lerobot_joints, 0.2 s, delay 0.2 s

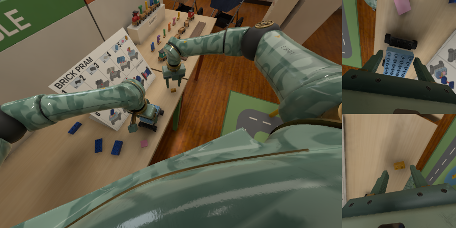R joints 88 32 -105 76 -116 83 33, 543 -211 57, -1 0 -100, -20 -98 0, 55. L joints 79 15 -97 107 94 -95 82, 383 -10 78, 10 -9 -99, 66 75 0, 78. Torso joints 356. Base. Camera 120 -25 554, 44 -18 -88, -38 -93 0
{"right_j1.pos": 87.5, "right_j2.pos": 31.9, "right_j3.pos": -104.8, "right_j4.pos": 76.0, "right_j5.pos": -116.2, "right_j6.pos": 82.8, "right_j7.pos": 33.2, "right_grip.pos": 50, "left_j1.pos": 79.4, "left_j2.pos": 15.1, "left_j3.pos": -97.0, "left_j4.pos": 106.8, "left_j5.pos": 93.8, "left_j6.pos": -95.0, "left_j7.pos": 81.9, "left_grip.pos": 70, "t1.pos": 356.2, "forward.pos": 0.0, "left.pos": 0.0, "turn_left.pos": 0.0}

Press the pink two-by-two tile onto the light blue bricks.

{"right_j1.pos": 87.5, "right_j2.pos": 31.8, "right_j3.pos": -104.8, "right_j4.pos": 75.9, "right_j5.pos": -116.2, "right_j6.pos": 82.7, "right_j7.pos": 33.2, "right_grip.pos": 50, "left_j1.pos": 83.6, "left_j2.pos": 16.1, "left_j3.pos": -96.5, "left_j4.pos": 111.3, "left_j5.pos": 99.1, "left_j6.pos": -97.6, "left_j7.pos": 89.0, "left_grip.pos": 66, "t1.pos": 356.4, "forward.pos": 0.3, "left.pos": 0.1, "turn_left.pos": 0.0}
